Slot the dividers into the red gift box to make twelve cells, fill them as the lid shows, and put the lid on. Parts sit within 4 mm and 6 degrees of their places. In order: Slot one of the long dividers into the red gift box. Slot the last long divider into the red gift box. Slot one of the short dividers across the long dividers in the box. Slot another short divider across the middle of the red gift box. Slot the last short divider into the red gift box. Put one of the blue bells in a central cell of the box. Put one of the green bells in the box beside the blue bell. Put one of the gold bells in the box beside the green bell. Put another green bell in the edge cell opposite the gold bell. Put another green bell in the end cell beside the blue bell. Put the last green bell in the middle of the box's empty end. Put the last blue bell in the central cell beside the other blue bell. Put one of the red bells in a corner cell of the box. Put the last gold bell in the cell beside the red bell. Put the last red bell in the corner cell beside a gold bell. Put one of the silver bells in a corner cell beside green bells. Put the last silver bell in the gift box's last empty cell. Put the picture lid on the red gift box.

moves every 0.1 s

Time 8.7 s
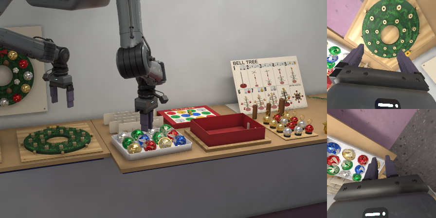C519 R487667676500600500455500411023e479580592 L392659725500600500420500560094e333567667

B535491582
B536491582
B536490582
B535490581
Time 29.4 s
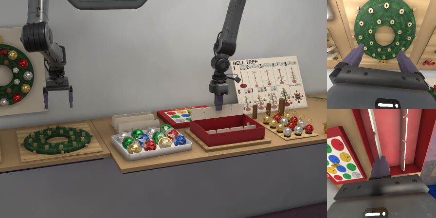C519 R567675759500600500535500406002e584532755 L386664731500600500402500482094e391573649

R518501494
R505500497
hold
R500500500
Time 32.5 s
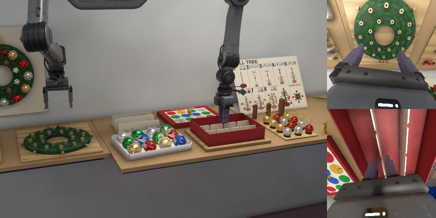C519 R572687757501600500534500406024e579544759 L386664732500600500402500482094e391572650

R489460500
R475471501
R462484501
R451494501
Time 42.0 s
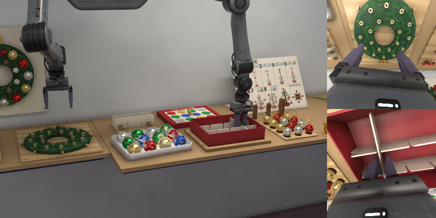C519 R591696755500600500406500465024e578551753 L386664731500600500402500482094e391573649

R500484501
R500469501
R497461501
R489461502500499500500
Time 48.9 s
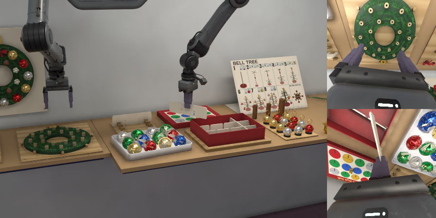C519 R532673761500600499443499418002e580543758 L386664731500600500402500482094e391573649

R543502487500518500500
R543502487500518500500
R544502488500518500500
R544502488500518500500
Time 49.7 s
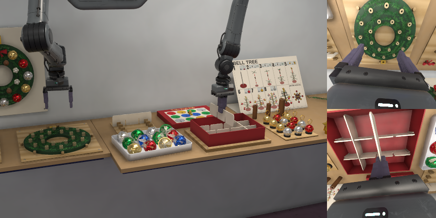C519 R570675750499600500409499459002e586531751 L386664731500600500402500482094e391573649

R518501495500508499500
R506500499
hold
hold
hold
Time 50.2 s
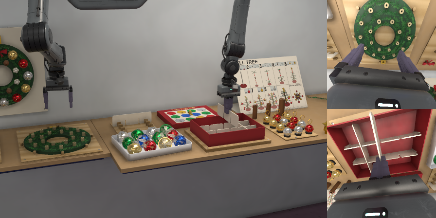C519 R575676749500600500406500465002e586531750 L386664731500600500402500482094e391573649

hold
R499500500
hold
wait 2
R500509500
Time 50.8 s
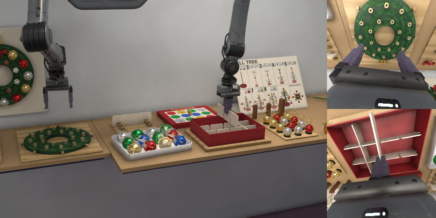C519 R575676749500600500406500465002e586531750 L386664731500600500402500482094e391573649

R500519500
R499524500
R500524500
R500524500e491524505
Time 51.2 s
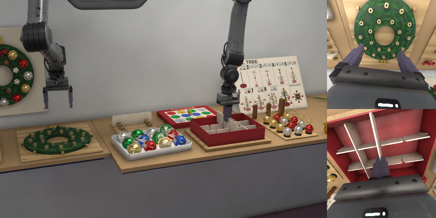C519 R575687749500600500406500465002e583540751 L386664731500600500402500482094e391573649

R500524500
R500522501
R500518499
R500511500
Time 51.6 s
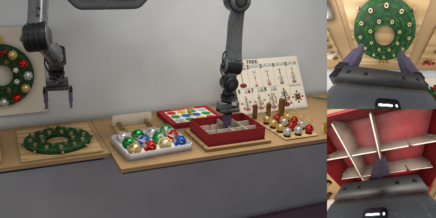C519 R574696749500600500406500465002e579549752 L386664731500600500402500482094e391572649

hold
hold
hold
R500500500500501500522
hold
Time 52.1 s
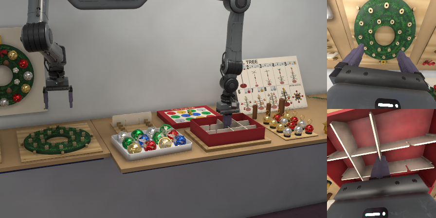C519 R575696749500600500406500466002e579550752 L386664731500600500402500482094e391573649

R500500500500500500500
hold
hold
hold
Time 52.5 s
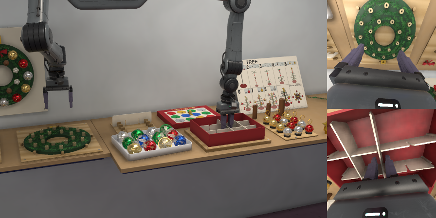C519 R575696749500600500406500466024e579550752 L386664731500600500402500482094e391572649

R500498500
R500485500
R500470500
R497461502
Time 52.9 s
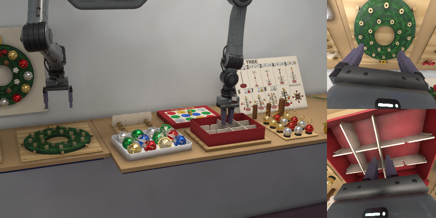C519 R574687749500600500406500466024e582544752 L386664731500600500402500482094e391572649

R490461504500498500500
R481472508500492500500
R473485511500485500500
R465494514500481501500
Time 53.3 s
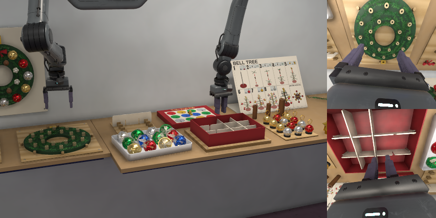C519 R565676753500600500413500451024e585533752 L386664731500600500402500482094e391572649

R462498515500481501500
R461500516500481500500
R460501516500481500500
R460501516500481500500
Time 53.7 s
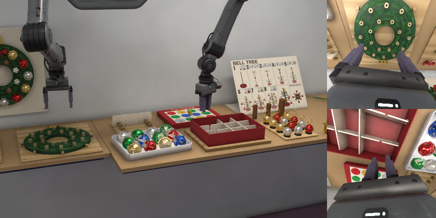C519 R547676760500600500431500428024e583537754 L386664731500600500402500482094e391572649

R461500516500482500500
R461500516500482500500e490516515
R460500515499481500500
R460500516500481500500
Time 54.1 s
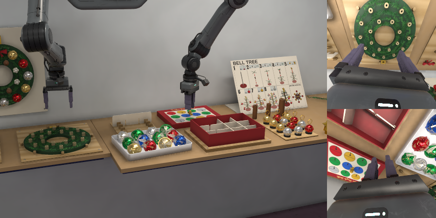C519 R530676767500600500454500411024e579545760 L386664732500600500402500482094e391572649

R461500516500481500500
R461500516500481500500
R460500516500482500500
R461500515500482500500
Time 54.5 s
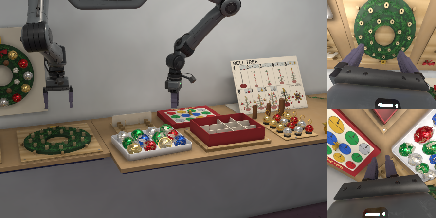C519 R512676773500600500481500402024e572553767 L386664731500600500402500482094e391572649

R461500516500481500500
R461500516500481500500e474518524
R460500516500481500500
R461500516500481500500
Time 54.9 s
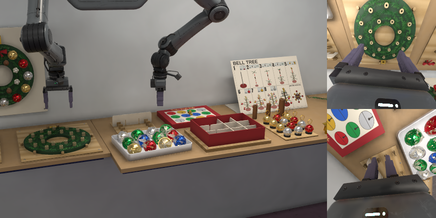C519 R495676780500600500511500401024e560562777 L386664732500600500402500482094e390573649

R462500515500482500500
R463500515500483500500
R467500514500485500500
R481500508500491500500
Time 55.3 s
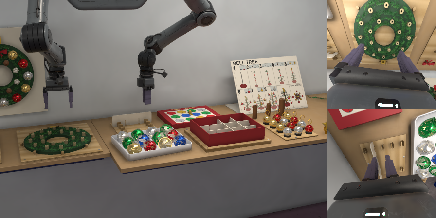C519 R479676786499600500534500406024e547567784 L386664732500600500402500482094e390573649

R494500502
hold
R500500499500500500500
R497500500
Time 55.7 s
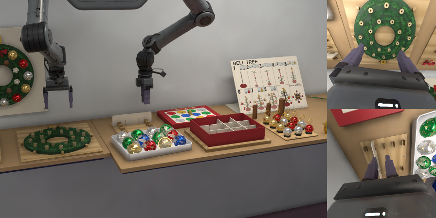C519 R479676786500600500535500406024e546568785 L386664731500600500402500482094e391573649

R487501501
R475502503
R467509503
R467518503500501500500e464514506
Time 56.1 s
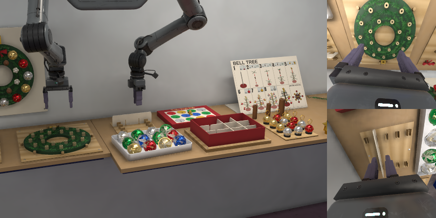C519 R468679787500600500535500406024e537572787 L386664732500600500402500482094e390573649

R476528502
R486534503
R495533500
R498526500500500500500
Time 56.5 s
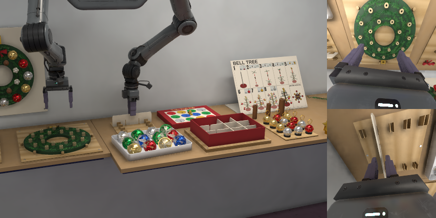C519 R462693788500600500534500406024e525578786 L386664731500600500402500482094e391573649

R500515500
hold
hold
R501500501500500500476
